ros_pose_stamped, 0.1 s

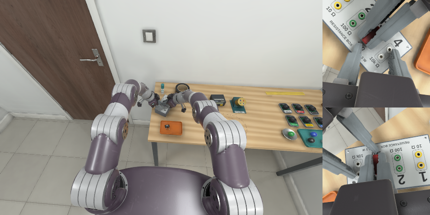R 633 27 76, 29 63 -72, 91 -42 0, 9. L 614 56 68, 14 -49 -86, -97 -26 -1, 46. Camera 16 5 850, 60 4 -80, 7 -100 0
right_pose: {position: {x: 0.6328, y: 0.0266, z: 0.0764}, orientation: {x: -0.781, y: -0.499, z: -0.315, w: 0.202}}
right_gripper: {position: 0.0088}
left_pose: {position: {x: 0.6141, y: 0.0559, z: 0.0677}, orientation: {x: 0.765, y: -0.587, z: 0.213, w: 0.156}}
left_gripper: {position: 0.0460}

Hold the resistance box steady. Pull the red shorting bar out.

right_pose: {position: {x: 0.6349, y: 0.0263, z: 0.0954}, orientation: {x: -0.779, y: -0.499, z: -0.320, w: 0.204}}
right_gripper: {position: 0.0000}
left_pose: {position: {x: 0.6111, y: 0.0553, z: 0.0548}, orientation: {x: 0.765, y: -0.590, z: 0.211, w: 0.151}}
